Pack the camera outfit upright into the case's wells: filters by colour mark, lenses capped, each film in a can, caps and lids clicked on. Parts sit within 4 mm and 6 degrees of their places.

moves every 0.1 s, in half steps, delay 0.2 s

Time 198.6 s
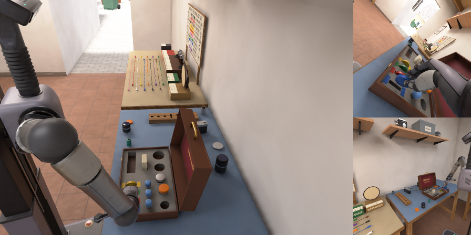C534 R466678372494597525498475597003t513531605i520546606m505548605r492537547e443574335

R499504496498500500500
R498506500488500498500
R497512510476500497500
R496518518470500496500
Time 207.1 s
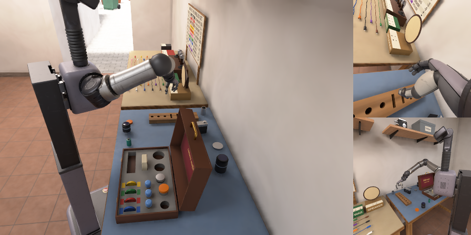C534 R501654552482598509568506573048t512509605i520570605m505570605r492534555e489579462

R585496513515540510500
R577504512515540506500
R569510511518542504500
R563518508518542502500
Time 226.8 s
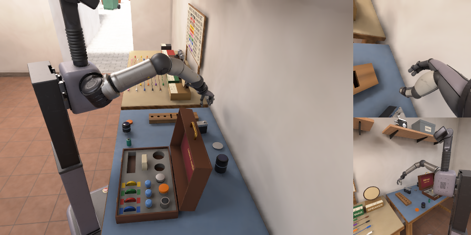C534 R552664533500600500585500553041t512512604i520566605m506567605r491534555e488583473

R509462481494516499500t500487500i500513500m500512500e492480497
R515444462490526499500t500486500i500514500m500513500
R516442444488534498500t500490500
R517444430488540498500
R516450421488544498500
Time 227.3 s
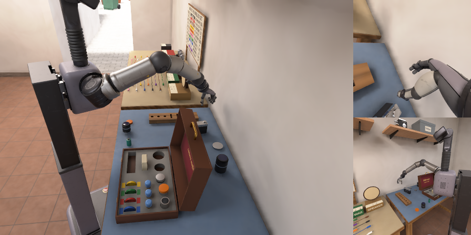C534 R554660530500600497588501547062t512502605i520577606m506577605r491534555e487580473

R515456417488544498500
R516460411488544498500
R512470407488544500500
R513478401490544501500e494482485
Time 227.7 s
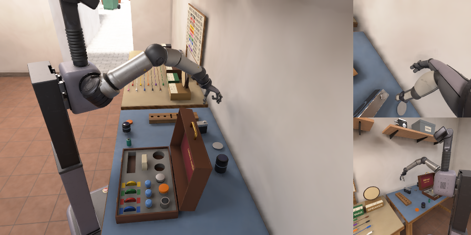C534 R557651516499600491597503523070t512498604i520581605m506580605r491534555e483572472

R512490395490544499500e496488483
R511500388492544497500e500492482
R509514384492544497500
R507522382492544499500
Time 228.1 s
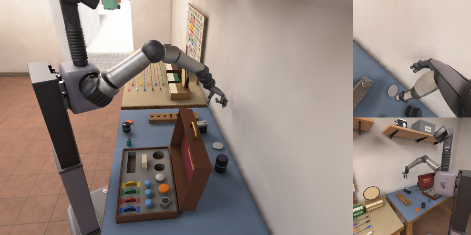C534 R560647499496599486600504497070t512498604i520581605m506580605r491534555e481568470

R507528382492544499500
R506534382492546499500
R507538384492546499500
R507540384494546501500
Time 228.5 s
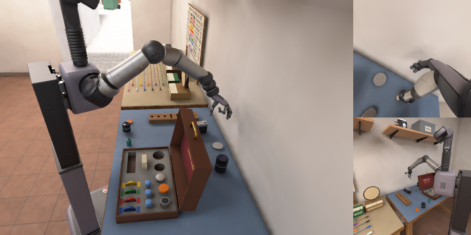C534 R562650479493598483595502470070t512498604i520581605m506580605r491534555e482569467

R507542386494544501500e530542470
R507544388494544503500
R506548394494544503500
R506548406496544503500
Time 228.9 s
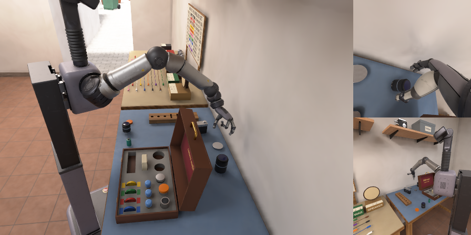C534 R564657458487598482584501445070t512498604i520581605m506580605r491534555e486574464

R505546428496538501500
R504540452498532502500
R503526476498520500500
hold
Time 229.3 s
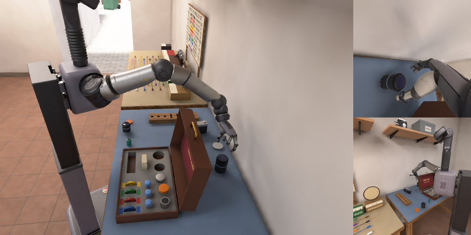C534 R565666441481597484567501425070t512498604i520581605m506580605r491534555e492585459

R498500500
hold
hold
hold
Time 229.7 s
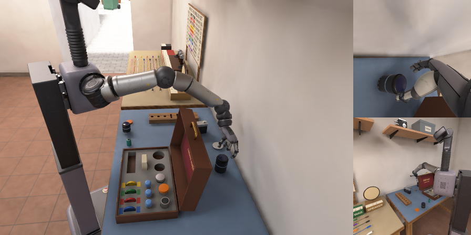C534 R566670438479597485560500420070t512498604i520581605m506580605r491534555e493591459

hold
hold
R500496502
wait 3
R493520495m500499500
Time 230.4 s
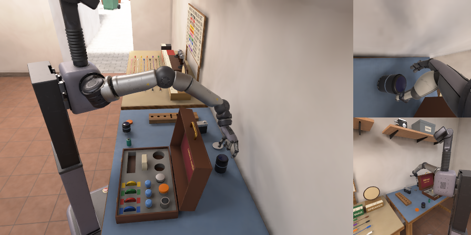C534 R566669438479597485560500420070t512498604i520581605m506580605r491534555e493591459

R487540492t500506501i499497500m500497500
R481558487t500502500i500498500m500499500
R483560490t500506500i500497500m500497500r500500499
R487548492t500501499i500497500m500496500r500500501
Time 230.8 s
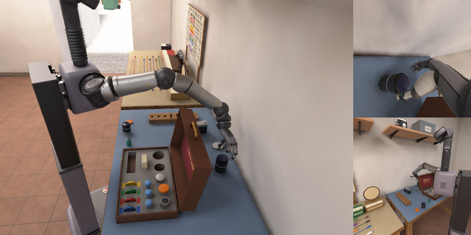C534 R565674437479597485560500420066t512500605i520579605m506579605r491534555e494592459

R491532495t500503500i500495500m500495500
Rt500504500i500495500m500495500r500500501
Rt500505500i500495500m500495500
Rt500504500i500495500m500495500
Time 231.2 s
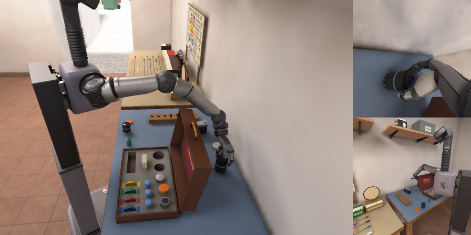C534 R563682436479597485560500420058t513503605i520575605m506574605r491534556e494597459

Rt500499500i500495500m500495500
Ri500495500m499500500
Rt500505500i500499500m500498500r500500499
R496498501t501515499i500496499m500495499r500500498
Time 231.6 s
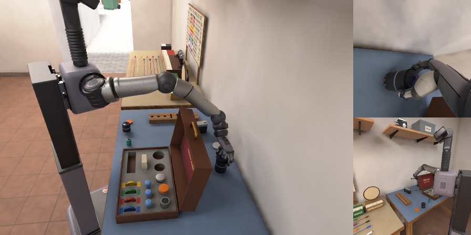C534 R563682436479597485560500420053t513504605i520570605m506570605r491534556e495597459

Rt501522498i499493499m500491498r500500497
Rt501522497i499491499m500490498
Rt501522497i499489499m500489498r500500498
Rr500500498
Rr500500498
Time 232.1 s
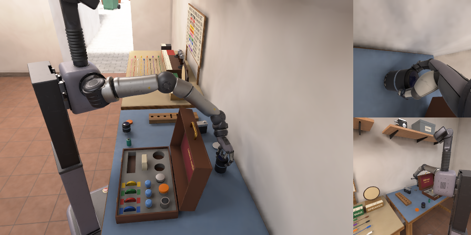C534 R563682436479597485560500420049t513507604i520569605m505569605r491534552e495597459

Rr500500498
hold
Rr500500498
hold
hold
Rr500501498
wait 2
R498490500
R500482502r500501499
R503470504
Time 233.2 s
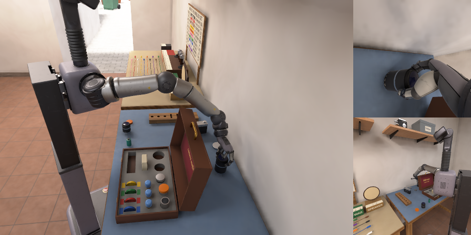C534 R563682436479597485560500420049t513507604i520569605m506569605r491535547e495597459

R502458512
R489448535498502498500
R472440563498506498500e482444526
R460440592499510496500
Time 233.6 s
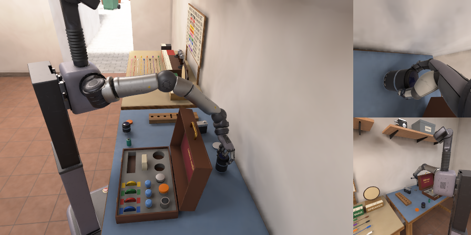C534 R564679436479597485560500420049t513507605i520569605m506569605r491536547e494595459

R452446607501512494500
R447456614501514494500
R439464613501516496500
R431470610501518496500i499492499m499488497r500501500
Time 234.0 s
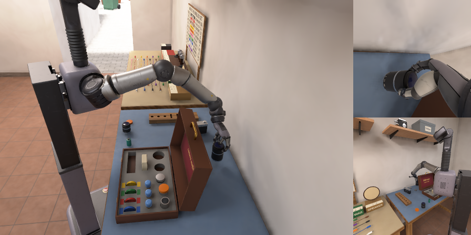C534 R559670449481597485556498417048t513508604i520568605m506570605r491536547e490585466

R422472605500520498500
R411474595502522498500e461462547
R400476586502524500500e457458539
R390478570504524501500e456454530
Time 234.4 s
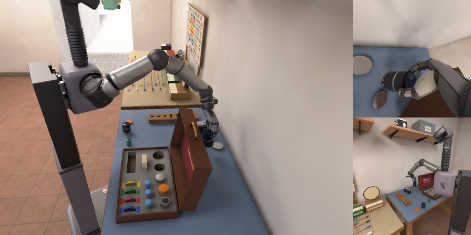C534 R548665469482598487547497412048t513508604i520567605m505570605r491536546e484578478

R383480559504524503500e450450526
R377482544506522503500e447448517
R371486531506522503500e446448511
R367488513506522503500e445448503
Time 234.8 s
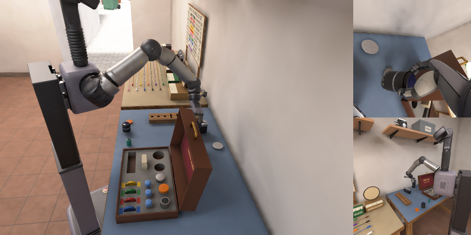C534 R530662482481598492534499406048t513508604i520567605m505570605r491537546e476570484

R368490495503522504500e448448497
R375496469499520504500e453454492
R386502447497518506500
R410508418491512505500
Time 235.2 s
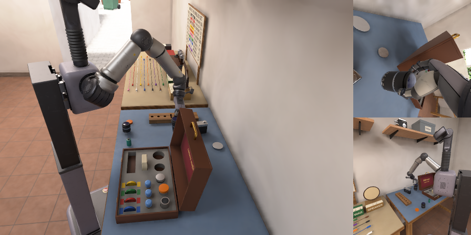C534 R508660485479598497522502402048t513508604i520567605m505570605r491537546e466561485

R435512399489508505500t499521497m501488497
R459518384486502502500
R475524382484500502500e516512500
R486528395484500502500
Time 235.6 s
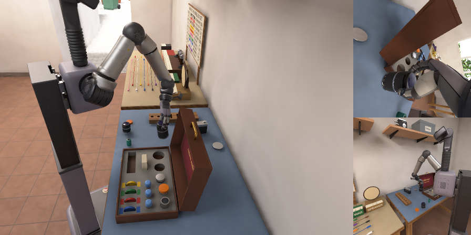C534 R491662473477597495514498401048t513508604i520567605m505570605r491537547e460556484

R489528418486504502500
R492518451
R495508479
hold
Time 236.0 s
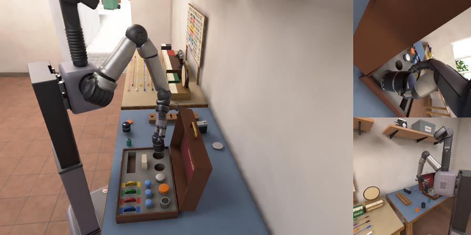C534 R488667454476596487513490401048t513508604i520567605m506570605r491537547e464558485

hold
R498496502
R498496502498500500500
hold
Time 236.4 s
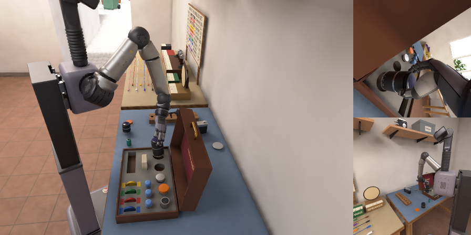C534 R488668451476596486512488401048t513508604i520567605m506570605r491537547e465560485

hold
hold
hold
R508488501498498512500
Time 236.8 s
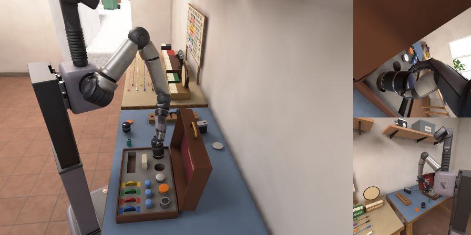C534 R488668451476596485512488401048t513508604i520567605m506570605r491537547e465560486

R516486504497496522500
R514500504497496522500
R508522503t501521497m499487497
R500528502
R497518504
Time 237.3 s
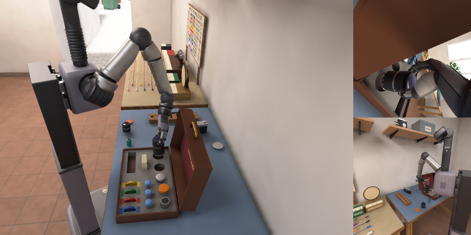C534 R489667451467593484514488402048t513508604i520567605m506570605r491537547e468561483

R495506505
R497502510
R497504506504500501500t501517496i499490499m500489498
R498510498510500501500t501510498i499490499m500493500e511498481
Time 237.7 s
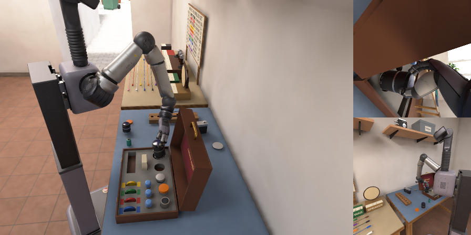C534 R489671452465592483515487402034t513517604i520563605m505564604r491537547e470564484

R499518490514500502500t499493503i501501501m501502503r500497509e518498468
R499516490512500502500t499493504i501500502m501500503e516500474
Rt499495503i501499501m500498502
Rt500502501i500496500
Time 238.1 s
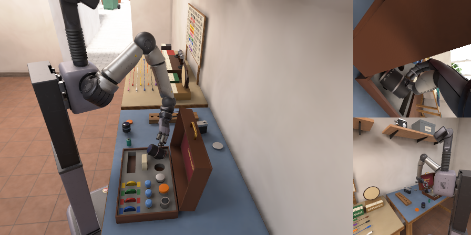C534 R489673452465593487515492401010t514531602i519554604m505554604r492535548e472564482

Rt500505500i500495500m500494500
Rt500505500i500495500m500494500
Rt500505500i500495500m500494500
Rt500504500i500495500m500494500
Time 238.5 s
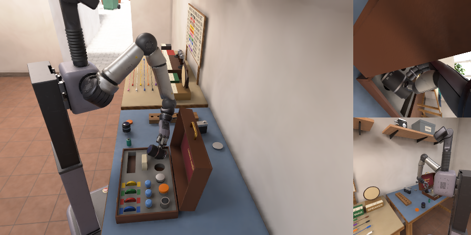C534 R489674451464593490515495401011t513528605i520552605m505551606r491534555e473565481

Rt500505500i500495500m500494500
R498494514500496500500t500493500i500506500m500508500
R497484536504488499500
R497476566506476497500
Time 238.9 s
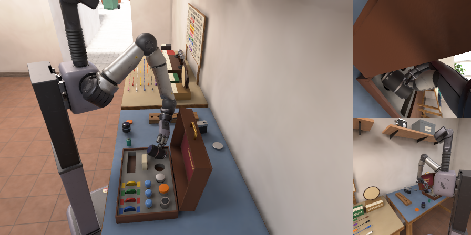C534 R489674451464593490515495401000t513533605i520546606m505544606r491534555e473565481

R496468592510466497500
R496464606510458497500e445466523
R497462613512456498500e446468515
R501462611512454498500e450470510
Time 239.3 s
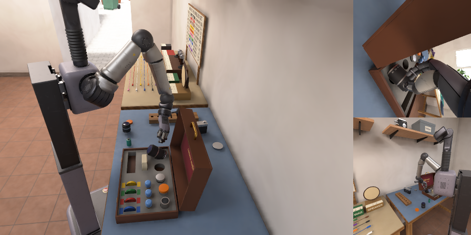C534 R489671460467594489527498404015t513526605i520553605m505553606r491534555e467561484

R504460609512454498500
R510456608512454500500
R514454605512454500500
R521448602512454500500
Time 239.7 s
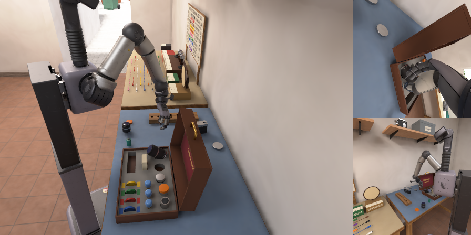C534 R490665479472595487552503414016t513525605i520553606m505554606r491534555e458556486

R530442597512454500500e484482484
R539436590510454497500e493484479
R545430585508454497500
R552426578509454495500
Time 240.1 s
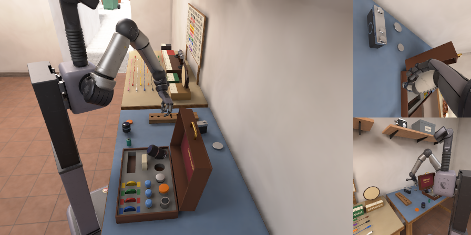C534 R493656497476596486573509433016t513525605i520553606m505554606r491534555e453553486

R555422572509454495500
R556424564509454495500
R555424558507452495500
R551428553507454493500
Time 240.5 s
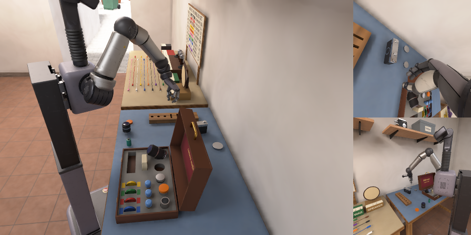C534 R502644511482597485589510456016t513525605i520553606m505554606r491534555e453550482

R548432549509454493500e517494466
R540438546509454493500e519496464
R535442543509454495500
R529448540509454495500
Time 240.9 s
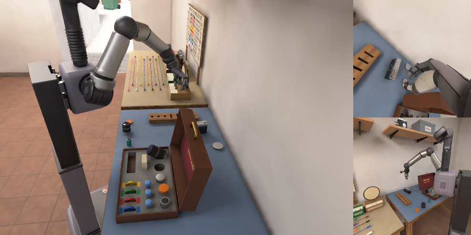C534 R512631521489598485598508483016t513525605i520553606m505554606r491534555e454549477

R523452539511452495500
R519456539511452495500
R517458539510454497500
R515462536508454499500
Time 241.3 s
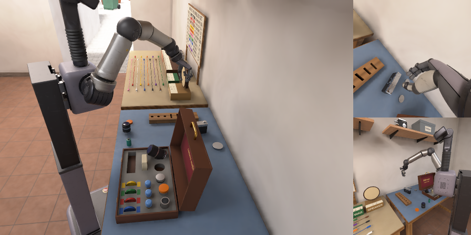C534 R518622528496599488599506512016t513525605i520553606m505554606r491534555e458549471

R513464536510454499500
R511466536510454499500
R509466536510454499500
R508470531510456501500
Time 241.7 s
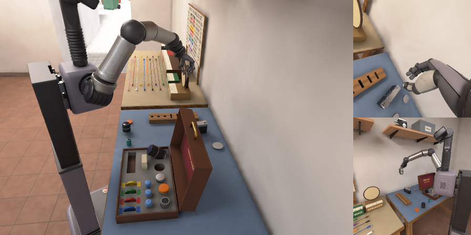C534 R521615535500600493592503539016t513525605i520553606m505554606r491534555e463551465

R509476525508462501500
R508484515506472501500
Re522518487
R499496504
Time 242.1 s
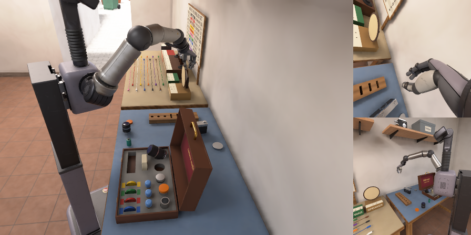C534 R523610541500600499578501562016t513525605i520553606m505554606r491534555e470555461

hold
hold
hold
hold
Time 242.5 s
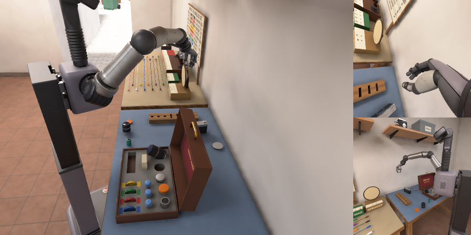C534 R524609542500600500574500567016t513525605i520553606m505554606r491534555e473557459

hold
R498500502
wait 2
B496500495
R496498501 B483501482
B467502465
B454503451
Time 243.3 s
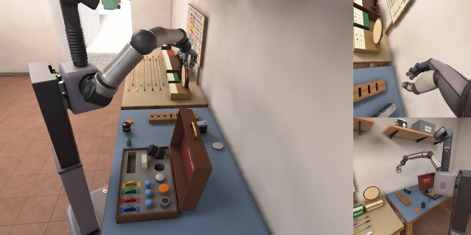C534 R524610541500600500575500566016t513525605i520553606m505554606r491534555e472557459

B449503446
B452503450
B464502462
B482502480
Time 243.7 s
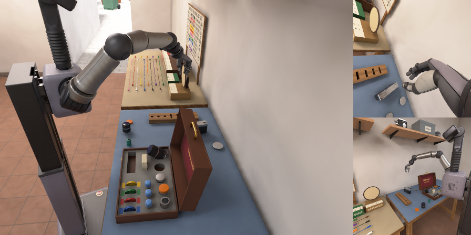C534 R513608512501600500583499556016t513525605i520553606m505554606r491534555e454556441

hold
hold
hold
hold
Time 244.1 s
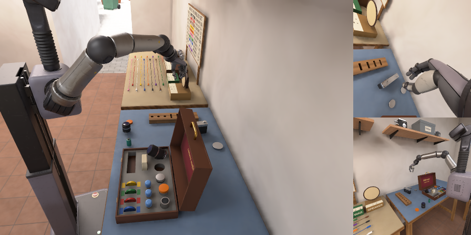C534 R509609503500600500586500551016t513525605i520553606m505554606r491534555e443557432

hold
hold
hold
hold
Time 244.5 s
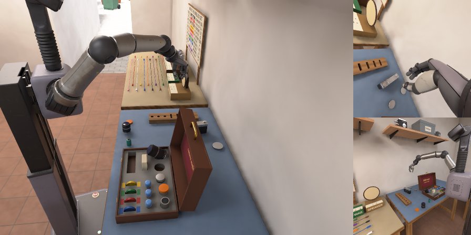C534 R509609503500600500586500551016t513525605i520553606m505554606r491534555e444557432

hold
hold
R492504483500492498500t500498500i500502500m500502500
R487514462498482498500t500490500i500510500m500510500
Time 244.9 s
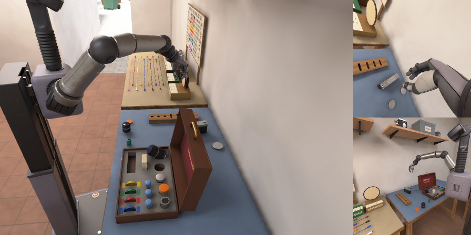C534 R510609503500600500586500551016t513525605i520553606m505554606r491534555e444557432

R483538433499470496500t500482500i500518500m500518500
R476562418497462496500t500476500i500524500m500524500
R467586415497460494500m500517499
R458598422495460491500
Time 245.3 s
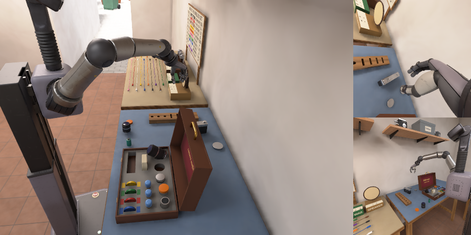C534 R508613496502600499579499561042t513513605i520567606m505567606r491534555e443558425

R443604440495464489500e492534420
R433606457494466487500m500501500e489524442
R421606469494470487500
R417606475494470487500
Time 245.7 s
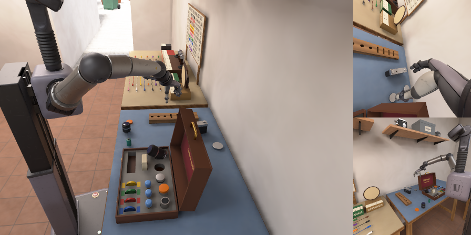C534 R501630483508600498563496578069t513498605i520580606m505580605r491534555e443563409

R417598473495464489500
R424588466493458491500
R438576453495454493500
R455564444495454495500e488462545
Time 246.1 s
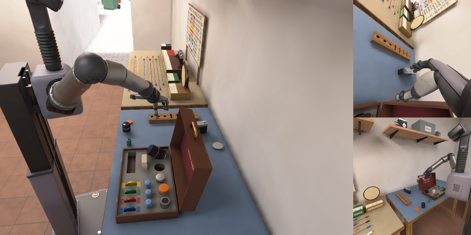C534 R488648478517599497546495589070t513498605i520580606m505580605r491534555e440563406

R470552438495454495500e487432599
R480542435494454497500e496440606
R485540429494454497500e509476570
R491542418494456499500e520502535
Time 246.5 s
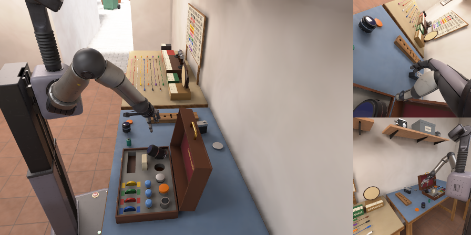C534 R480659467521598500519496598070t513498605i520580606m505580605r491534555e439560409

R499542415496462499500e525518511
R506538424496472501500e526524499
R506526452496484501500e519520496
R503512478e510510499
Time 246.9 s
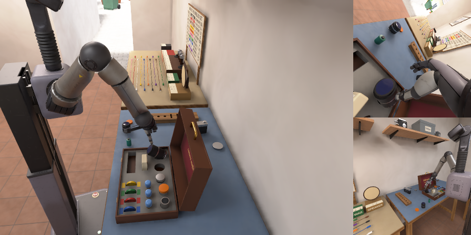C534 R480667453521598503494499600070t513498605i520580606m505580605r491534555e441558417

Re504502501
hold
hold
hold
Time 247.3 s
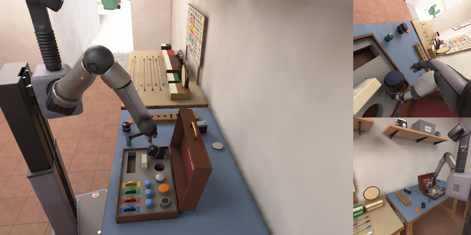C534 R480669449521598502489500599070t513498605i520580606m505580605r491534555e444560417

hold
R499498504
R501498504
hold
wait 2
